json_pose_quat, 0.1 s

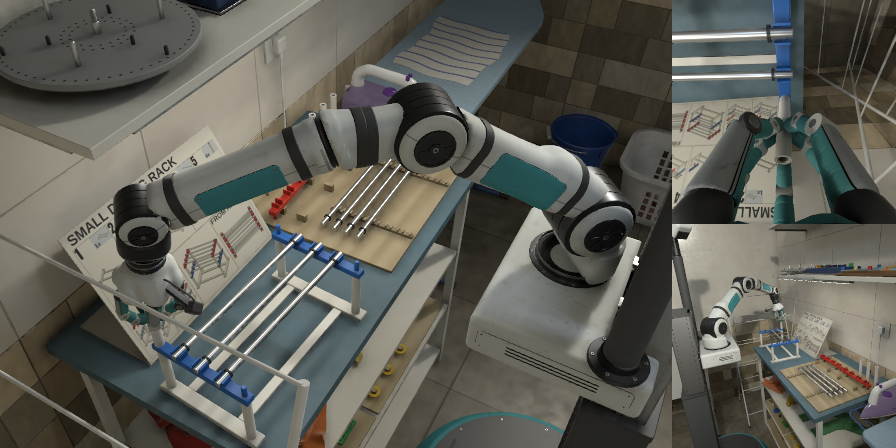R 630 450 1077, 20 -4 -98, 84 52 15, 11, tips 0 -14 146, 13 -4 146, 8 11 146, -8 12 147, -13 -4 146. Base. Camera -2 918 1921, 38 -64 -67, -86 -51 0
{"arm": {"position": [0.630, 0.450, 1.077], "rotation": [0.099, 0.489, 0.866, 0.033], "gripper": 0.011, "thumb": [0.000, -0.014, 0.146], "index": [0.013, -0.004, 0.146], "middle": [0.008, 0.011, 0.146], "ring": [-0.008, 0.012, 0.147], "little": [-0.013, -0.004, 0.146]}, "base": [0.000, 0.000, 0.000]}

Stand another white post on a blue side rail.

{"arm": {"position": [0.629, 0.449, 1.074], "gripper": 0.000, "thumb": [0.000, -0.002, 0.140], "index": [0.004, 0.000, 0.141], "middle": [0.003, 0.000, 0.140], "ring": [-0.001, -0.002, 0.139], "little": [-0.003, 0.000, 0.141]}, "base": [0.000, 0.000, -0.001]}
